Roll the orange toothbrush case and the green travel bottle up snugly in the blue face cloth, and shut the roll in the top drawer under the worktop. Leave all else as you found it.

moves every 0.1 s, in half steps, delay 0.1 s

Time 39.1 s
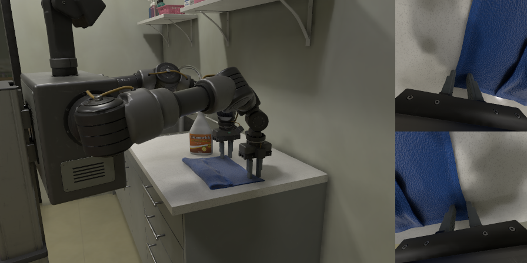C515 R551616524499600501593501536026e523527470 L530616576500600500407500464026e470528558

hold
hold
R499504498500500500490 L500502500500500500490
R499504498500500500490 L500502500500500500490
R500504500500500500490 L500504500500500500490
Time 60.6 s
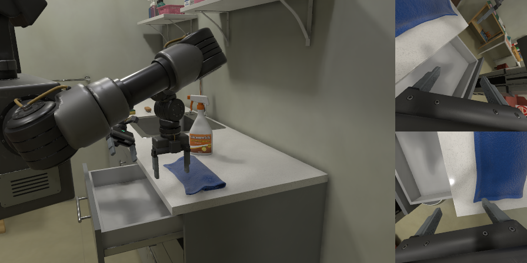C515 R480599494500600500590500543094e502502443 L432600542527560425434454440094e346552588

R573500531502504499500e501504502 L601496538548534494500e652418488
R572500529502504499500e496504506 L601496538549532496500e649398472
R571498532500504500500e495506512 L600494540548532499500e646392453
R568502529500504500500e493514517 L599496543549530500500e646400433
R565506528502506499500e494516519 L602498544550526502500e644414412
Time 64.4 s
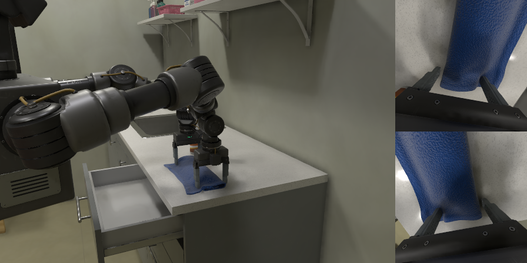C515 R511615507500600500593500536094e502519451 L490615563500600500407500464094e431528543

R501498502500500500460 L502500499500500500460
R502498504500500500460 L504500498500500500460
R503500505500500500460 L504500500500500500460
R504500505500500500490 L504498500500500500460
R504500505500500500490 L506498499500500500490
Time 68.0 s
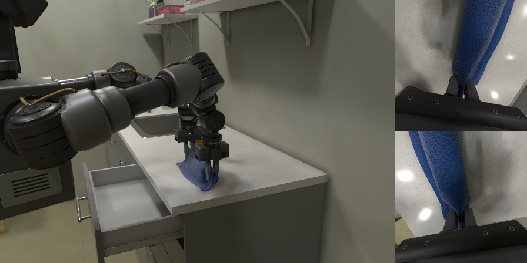C515 R512609508500600501593500537014e501515451 L491609562500600500407500464014e431524542

R446448489502500490500 L443448492503498492500e420446588
R428474489505500487500 L425472492505498487500
R413494491507500483500 L410490493507498483500
R406502490508500480500 L400498491508498480500
R398506487507498479500e462482532 L393504486507498479500
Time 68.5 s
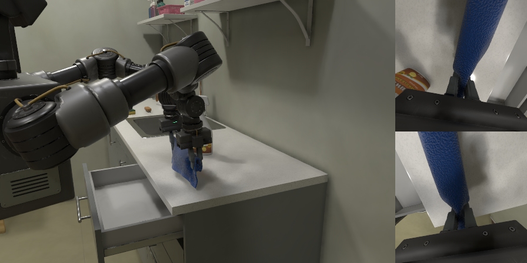C515 R496599506509599504593490537014e499504448 L476599560509599504408510463014e411512563

R397508486507498479500e449482545 L393504486507498479500
R395508486507498479500 L392506488507498479500
R398508487507498479500 L394508487509498478500
R407524487507498479500 L402524486508500480500
R421544488506500481500 L415544486507500483500
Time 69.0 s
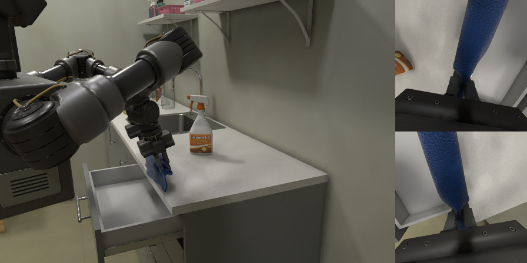C515 R467601503530595512587468537013e482501463 L446601557530595512413533464013e377515583

R440568487506500486500 L438568488506498486500
R463586487505500491500e446566553 L461586488504498489500
R480592490502500495500e462570541 L478590491504500494500
R490588494501500497500e476572529 L488588495
R496584495e494580519 L495584498
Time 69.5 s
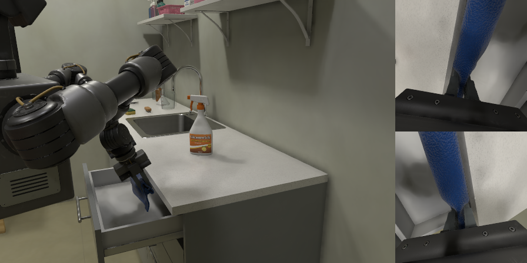C515 R455620501539591516584458535013e469518476 L433620554538591516416542465013e372532587

R496582497e503586512 L495580498
R491574495e504586507 L489572496500500500500
R482566491499500503500e503576501 L480564492498500501500
R468554484497500508500e502562499 L466552485496500506500
R456538479494500514500e505538497 L455538482494500514500
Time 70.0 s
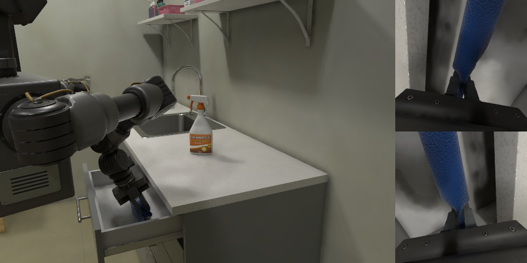C515 R453638500538591516584459535013e469535478 L431638553538591516416541465013e370545587

R454526478491500522500 L455526480491500522500
R456524477487500528500e539532479 L455524480489500528500
R457522481486500531500e552544470 L457522481486500531500
R461520484487500533500e549546467 L461518484486500531500
R463518484486500531500 L463516484488500530500
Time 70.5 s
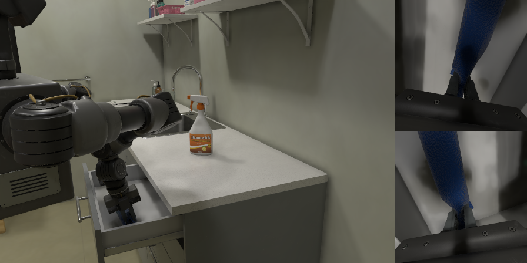C515 R440647495517598507591482538013e477547473 L418647548517598507409518462013e374547585

R466516485487500528500 L466516485489500528500
R476512487492500520500 L475512490492498520500
hold
L496502500499500503500
hold
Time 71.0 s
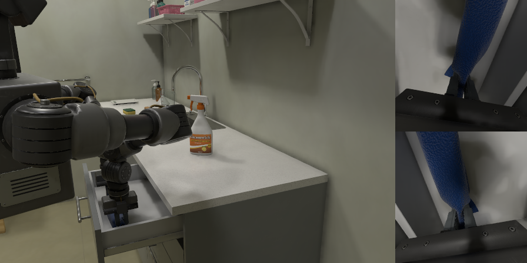C515 R434649492501600501592499539013e482551469 L412649545501600500408501461013e378547584

hold
L500500500
hold
hold
R500500500500500500500
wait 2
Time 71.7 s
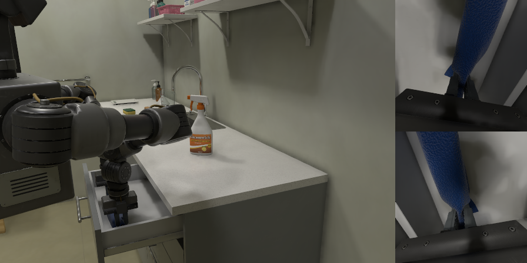C515 R434649492501600501592499539013e482551469 L412649545501600500408501461013e378547584

hold
R500500500500500500500
hold
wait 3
R500502500498500501540 L500502500501500502540
R502502499499500503540 L500500500501500502540
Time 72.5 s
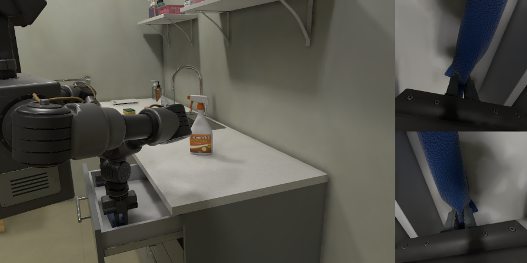C515 R434649492501600501592498539013e481551470 L412649545501600501408501461013e378547584

R501502497499500503540 L500500500498500501540
R502502499499500503536 L500500500498500501536
hold
R500500500
hold
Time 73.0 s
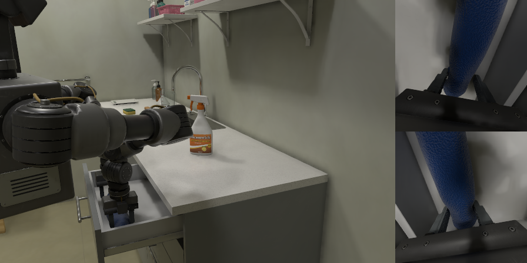C515 R434650492500600500592500539060e482551469 L412649546500600500408500461060e378547584

hold
hold
hold
R500498500 L500498500
hold
R502486499 L502486499
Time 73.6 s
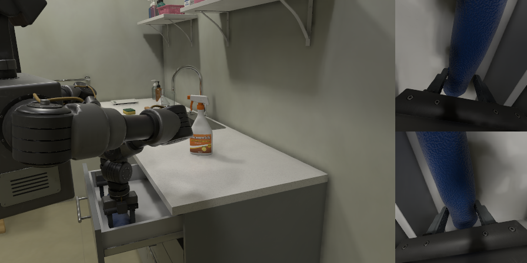C515 R434650492500600500592500539060e482551469 L412649546500600500408500461060e378547584

R505464502 L505460502
R508444503 L508434503
R505434502 L511418504
R504430500 L511410504
R505424502 L508402503497498499500
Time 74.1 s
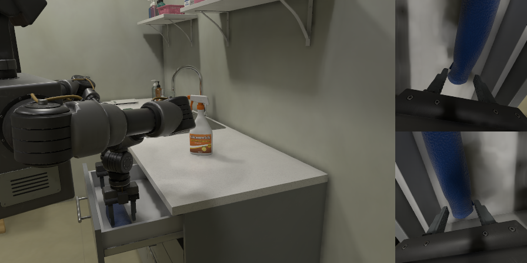C515 R436638493500600501592500539060e485541468 L414635546500600500408500461060e378535585

R505420502e505432497 L502408495489486496500e466432503
R504418503e496414497 L489432481474468493500
R503418501e491406495 L479456470462452490500
R501416502e497412488 L471470468455444491500
R502418504 L467478469452444492500
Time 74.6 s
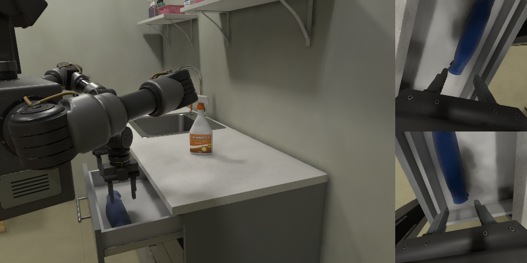C515 R437616493500600501592500539060e485519467 L412616542508598481421495439060e357527589

R503420501 L465482468450446493500
R504434500 L465480468451446495500
R502464499 L460480468448446499500
L456480470446448499500
L456482473447450501500
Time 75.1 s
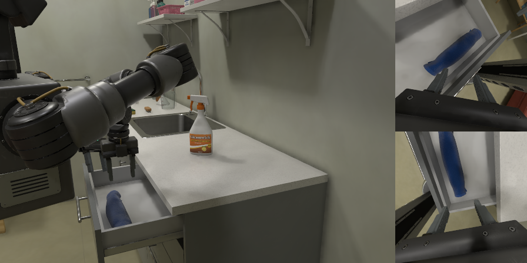C515 R437601493500600500592500539060e486509463 L402611534529581449457463417060e321536585

L454486474445452502500
L452488474444452503500
L451492477443452506500
L449498482444452507500
L448510490446452508500
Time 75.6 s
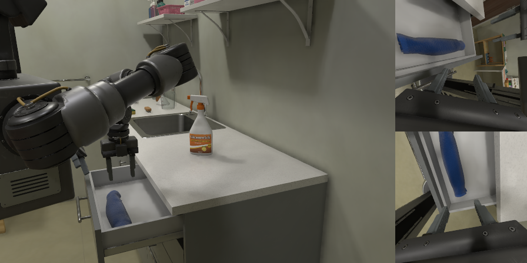C515 R437601493500600500592500539060e486509464 L391608528551555434491427432060e298540574

L445524498446452508500
L445542502449450509500e475492481
L446564508452450512500e503498505
L452584510460452513500e534524528
L469596513467456510500e560562540
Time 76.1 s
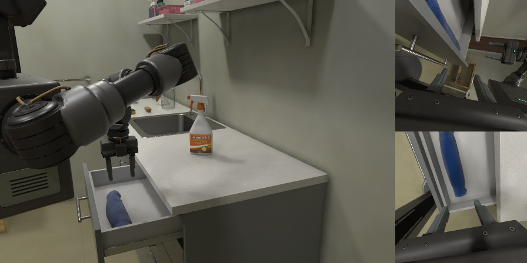C515 R437601493500600500592500539060e486509464 L375619528577530444523405480060e290540568

L495602512473456504500e569604537
L524600513477454498500e564642513
L536578509483460493500e547632492
L525540506493476495500
L512510503
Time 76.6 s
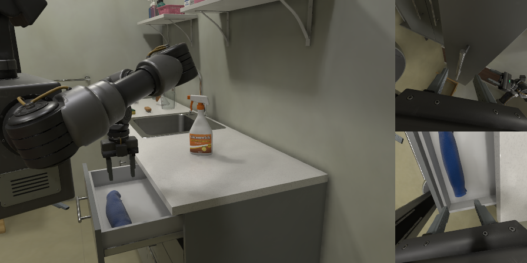C515 R437601493500600500592500539060e486509464 L376642531593521469525404510060e303567571

L507500501500498500500
hold
hold
L518502496500500500480
L535506490
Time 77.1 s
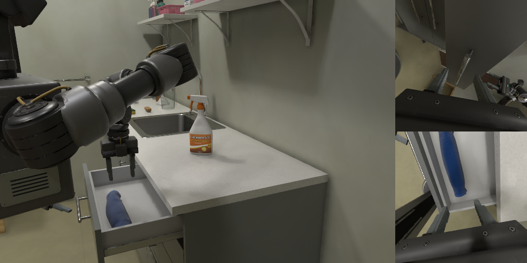C515 R437601493500600500592500539060e486509464 L377642531593521471525404510060e304568571

R502500499 L540508487
L536508487
L531506490
L523504493
L513502496
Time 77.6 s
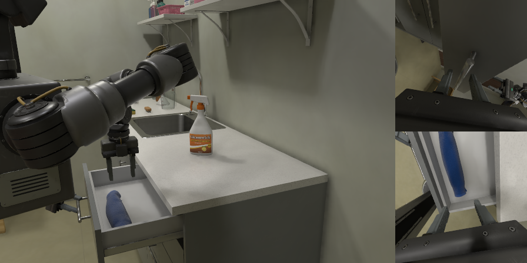C515 R437601493500600500592500539060e486509464 L387644528593521471525404511040e308572571

hold
hold
L500500500
L500500500500500500460
hold
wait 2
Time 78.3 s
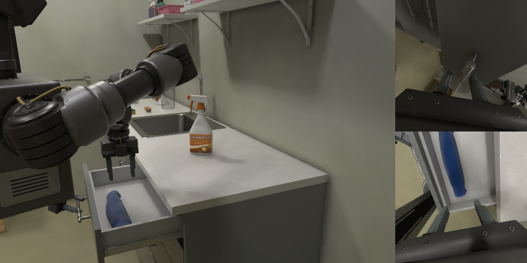C515 R437601493500600500592500539060e486509464 L388644528593521470525404511027e308572571

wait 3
L500502500
hold
hold
L504502503
L520502508
L542502517
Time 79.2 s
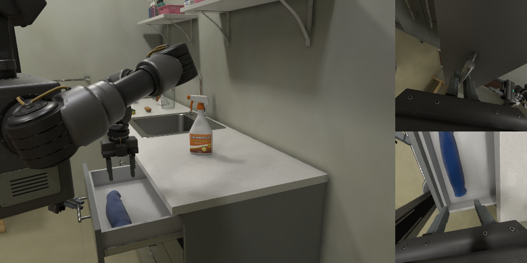C515 R437601493500600500592500539060e486509464 L389644528593521470525404510012e309572572

L570502530
L593502539
L604502545
L605502547
L602502544
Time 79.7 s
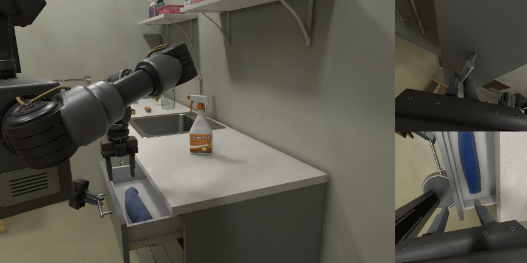C515 R437601493500600500592500539060e486509464 L411644537593521470525404510012e318575575

L600502545
L600502545
L600502545
L600502545
L594502541
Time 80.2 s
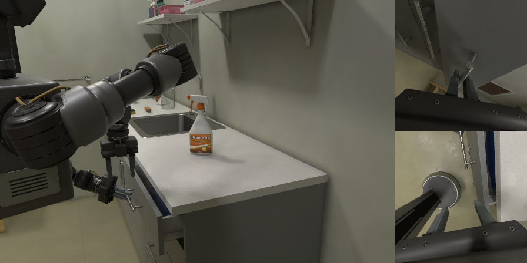C515 R437601493500600500592500539060e486509464 L434644547593521470525404510012e330578577

L575500535
L555500526
L536500518
L524500513
L507500505
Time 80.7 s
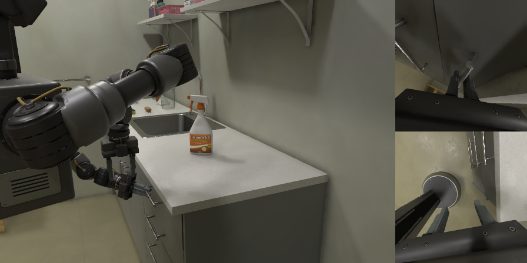C515 R438601493500600500592500539060e486509464 L450644554593521469525404510012e343582577

hold
hold
hold
hold
hold
L500500504500498500540
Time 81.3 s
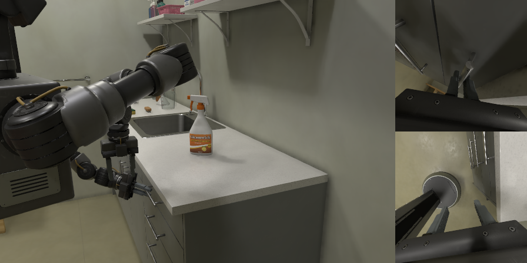C515 R437601493500600500592500539060e486509464 L450644554593521470525404510012e343582577

L500500504500498500540
L498500505500498500540
L494500501500498500533
L474500506
L450500511
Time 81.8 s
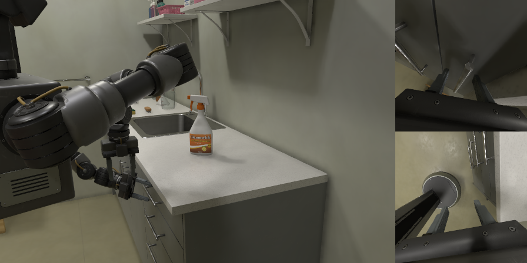C515 R437601493500600500592500539060e486509464 L450644555593521471525404510060e343582577

L437500513
L435500507
L434498497
L433500486
L434498479
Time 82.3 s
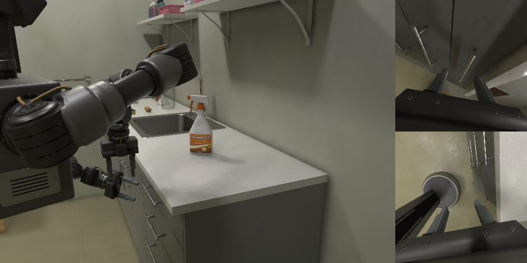C515 R437601493500600500592500539060e486509464 L433644556593521471525404510060e332578577

L437500475e465486497
L459500484
hold
hold
hold
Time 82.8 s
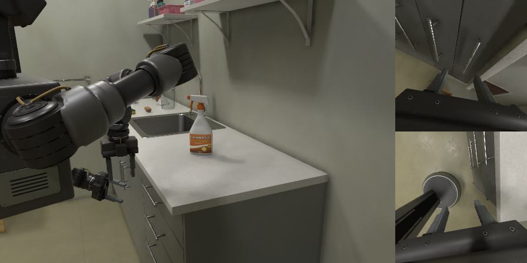C515 R437601493500600500592500539060e486509464 L422644553593521471525404510060e324575577

hold
hold
hold
hold
hold
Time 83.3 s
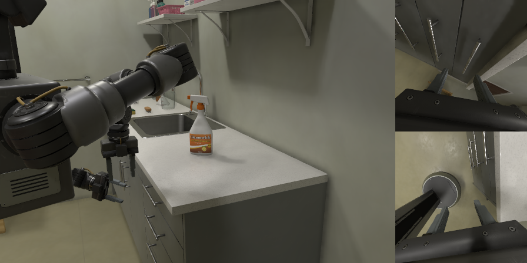C515 R437601493500600500592500539060e486509464 L423644553593521471525404510060e324575577

hold
hold
hold
hold
hold
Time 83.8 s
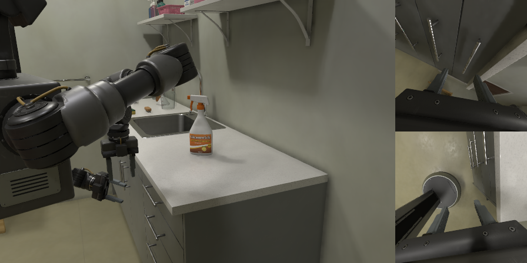C515 R437601493500600500592500539060e486509464 L423644553593521471525404510060e324575577

done
